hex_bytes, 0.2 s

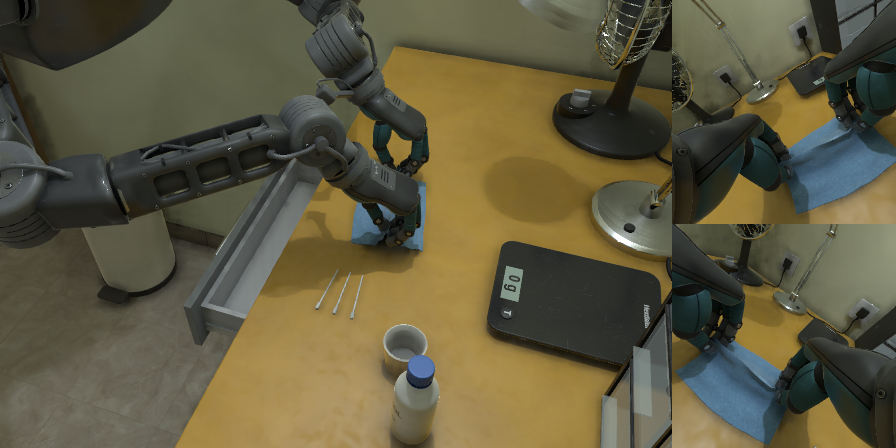R 77 629 621, 2 99 11, 99 -1 -10, 0, tips 15 41 123, 21 54 125, 4 55 124, -13 51 122. L 99 628 743, 0 99 -11, -97 3 23, 0, tips 16 -41 122, 21 -56 124, 4 -57 124, -12 -54 122. Base. Camera 1561, 0 71 70, 100 0 0

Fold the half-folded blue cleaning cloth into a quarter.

8038027C3800800800FFF80080080080080080080080080080080080080C7FC7C0800800800FFF800800800800800800800800800800800800800800800
